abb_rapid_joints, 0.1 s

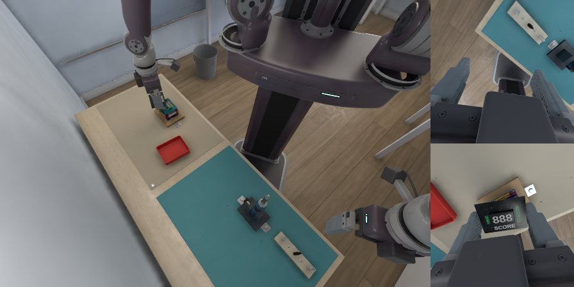R joints 66 5 75 85 0 14 -17, 176 -449 109, 1 -1 -100, -76 -65 0, 68. L joints 0 34 15 107 0 24 0, 433 191 185, 0 0 -100, 0 -100 0, 94. Torso joints 793. Base. Camera 583 -78 634, -49 -17 -85, -35 94 2
T_ROB_R: MoveAbsJ [66.1,5.4,75.0,84.6,0.2,14.2,-17.1], vmax, fine, tool0;
T_ROB_R: g_MoveTo 67.7;
T_ROB_L: MoveAbsJ [0.4,34.5,14.5,107.4,-0.1,23.7,-0.3], vmax, fine, tool0;
T_ROB_L: g_MoveTo 94.0;
Set_torso [793.3];
Set_base [0.0,0.0,0.0];

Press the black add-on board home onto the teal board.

T_ROB_R: MoveAbsJ [68.2,4.2,77.8,86.7,0.9,10.8,-32.8], vmax, fine, tool0;
T_ROB_R: g_MoveTo 57.7;
T_ROB_L: MoveAbsJ [0.3,34.4,14.5,107.4,0.0,23.7,-0.3], vmax, fine, tool0;
Set_base [-0.1,-0.2,0.0];
